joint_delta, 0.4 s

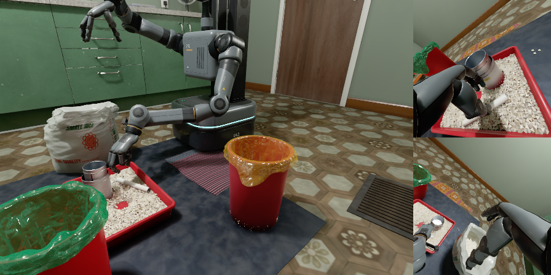R joints 104 40 -62 74 -107 91 -125, 593 42 593, 0 0 -100, 100 0 0, 96, tips 17 -13 122, 29 106 124, 6 107 125, -18 107 121. L joints 22 17 -29 77 -9 -65 62, 648 209 115, 5 1 -100, -91 -42 -5, 43, tips 17 -18 123, 26 -78 124, 6 -77 124, -13 -40 66. Torso joints 15. Camera 837 1020 556, -56 -73 -39, -79 61 -1

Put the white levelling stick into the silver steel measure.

L513477486389485569534498t500499500i500502500m500501500r500500501
